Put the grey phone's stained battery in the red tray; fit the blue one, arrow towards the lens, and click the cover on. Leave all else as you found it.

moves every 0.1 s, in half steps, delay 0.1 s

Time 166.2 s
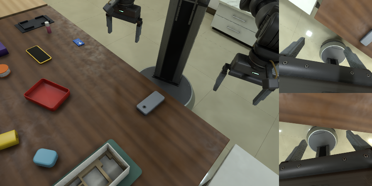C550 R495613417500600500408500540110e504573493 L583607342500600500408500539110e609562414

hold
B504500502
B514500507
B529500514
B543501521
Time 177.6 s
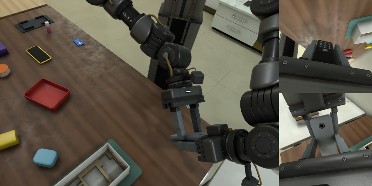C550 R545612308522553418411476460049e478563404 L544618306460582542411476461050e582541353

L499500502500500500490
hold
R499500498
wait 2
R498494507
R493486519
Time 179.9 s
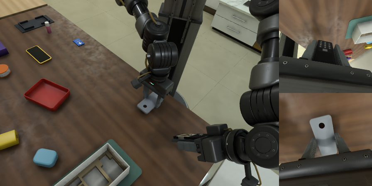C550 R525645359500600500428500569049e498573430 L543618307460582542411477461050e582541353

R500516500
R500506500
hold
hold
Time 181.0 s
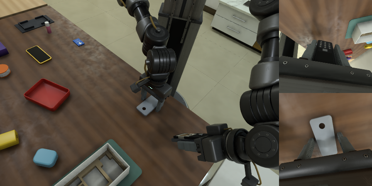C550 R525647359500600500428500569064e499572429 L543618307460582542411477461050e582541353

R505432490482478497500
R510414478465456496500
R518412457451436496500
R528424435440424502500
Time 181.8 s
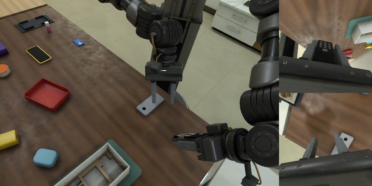C550 R532623342512587452401516505046e479573430 L544618307460582542411476461050e582541353

R535458402429442534500
R534458406433452535500
R527466423453470525500
R520476444475486514500
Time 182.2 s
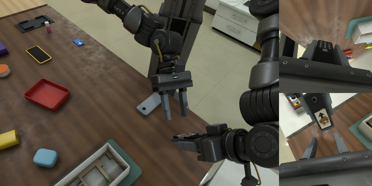C550 R540614320521558421409482462046e471566411 L543618307460582542411477461050e582541353

R510488470491496505500
hold
hold
hold
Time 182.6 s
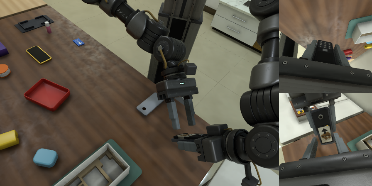C550 R541612315522553418411476461046e473565408 L544618307460582542411476461050e582541353

R503508489
R507518475
R508520470
R506516479500498500460
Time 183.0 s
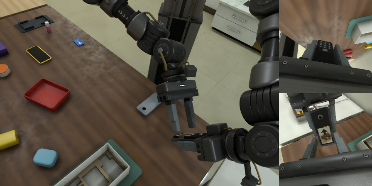C550 R542613313522553418411476461046e475565407 L543618307460582542411476461050e582541353

R505508488500498500460
R501502496500500500460
R499500498
hold
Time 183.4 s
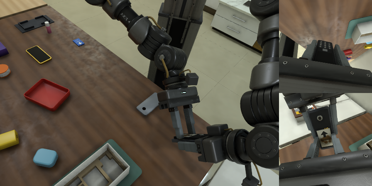C550 R543615310523553418411476460033e477564405 L544618307460582541411477461050e582541353

hold
hold
hold
R496494507
R493488519
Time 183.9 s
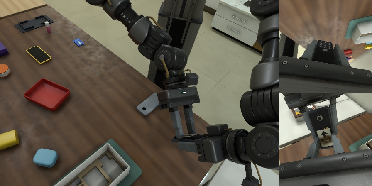C550 R543615310523553418411476460033e477564405 L544618306460582541411477461050e582541353

R490482528
R483480532e463500515
R456484534
R425490535
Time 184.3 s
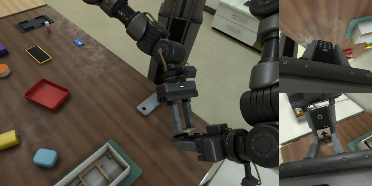C550 R541613314522553418411477460033e473565408 L543618307460582542411476461050e582541353

R393498541
R377498544e388480551
R370504548e387472553
R372508547502500501500e392464552
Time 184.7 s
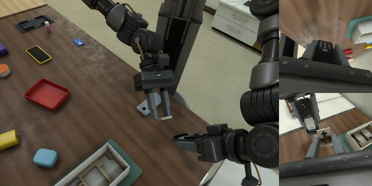C550 R522612322522553418411476460033e455563416 L544618307460582542411476461050e582541353

R373516549517498507500e395450538
R375520551535496512500e394432516
R385524550549494518500e400412474
R392528550559494522500e420404443
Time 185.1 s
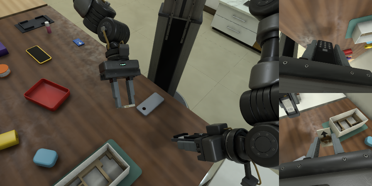C550 R498614332521562425413477457033e434553424 L543618307460582542411476461050e582541353

R393528547564494524500e447414428
R392526550568494525500
R389524555570494525500
R381524557570492525500
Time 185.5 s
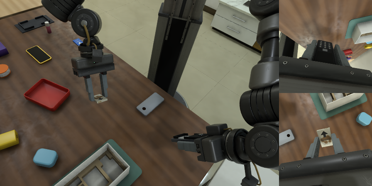C550 R477620342513589456418485445033e421537414 L543618307460582542411477461050e582541353

R372524562565492522500
R369522559546496515500
R372522554526498509500
R377524550
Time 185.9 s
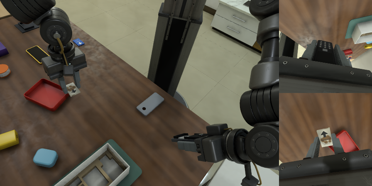C550 R449625355501600498421499438033e419529406 L544618307460582542411477461050e582541353

R384524546e460478546
R408520534
R439512519
R471506509
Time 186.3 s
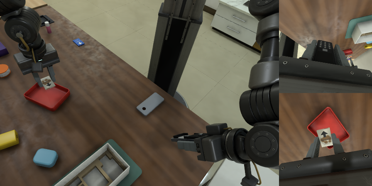C550 R429629363500600500422500438033e414526413 L543617307460582542411477461050e582542353

hold
hold
hold
hold
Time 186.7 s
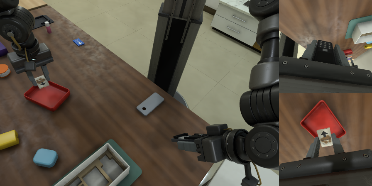C550 R426629364500600500422500438033e413526413 L544618307460582542411477461050e582542353

R499514498
R499528496
R500546494
R498556494
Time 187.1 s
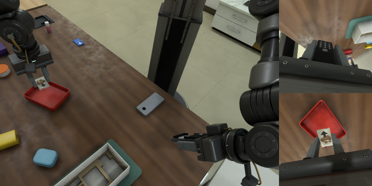C550 R426633364500600500422500438033e416529412 L543618307460582542411477461050e582542353

R499556496
R498546499
R500532500
R501524502500500500511
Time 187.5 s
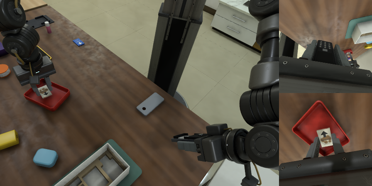C550 R426643363500600500422500438033e421534409 L543618307460582542411477461050e582542353

R500514500
hold
hold
R502500499
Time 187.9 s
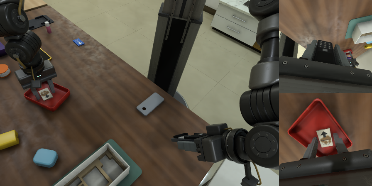C550 R426646363500600500422500438044e422535409 L543618307460582542411476461050e582542353

hold
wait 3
R500482500
R501462504
R501436516
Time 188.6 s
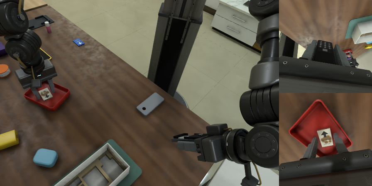C550 R426643363500600500422500438044e420533410 L543618307460582542411477461050e582542353

R505420536500498500504
R509422570
R514438602499496498500
R518462628502494499500e449456593
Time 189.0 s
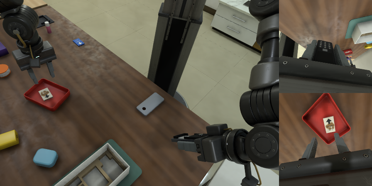C550 R427630372500600500422499437048e412527418 L543618307460582542411477461050e582541353

R520478634502494499500e459460592
R521490638500494500500e467462590
R521496638499494498500
R521502638
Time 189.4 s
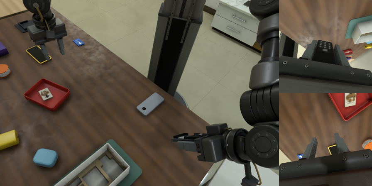C550 R432625401499600499425499434048e402517441 L543618307460582542411477461050e582541353

R520506636501496498500
R520510636
R520512636500498500500
R519514632
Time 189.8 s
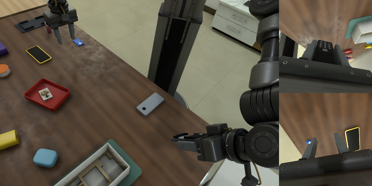C550 R435627425500600500426500432048e400513452 L543618307460582542411476461050e582541353

R518512620
R513512592
R510512560
R504510526
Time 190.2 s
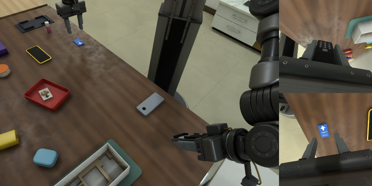C550 R439629446500600500427500432048e400509462 L543618307460582542411476461050e582541353

R501504510
R500500500
hold
hold
hold
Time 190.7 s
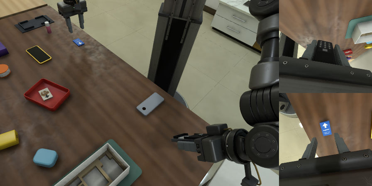C550 R439630448500600500427500432048e401510464 L543618307460582542411477461050e582541353

R501520498
R501542496
R503566495
R500574494500498500500e522558483
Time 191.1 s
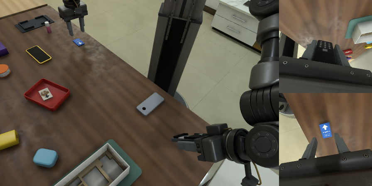C550 R439635448500600500427500432048e402513463 L543618307460582542411476461050e582541353

R501562496
R499538498500500500460
R501518502500500500460
R500508500500500500460
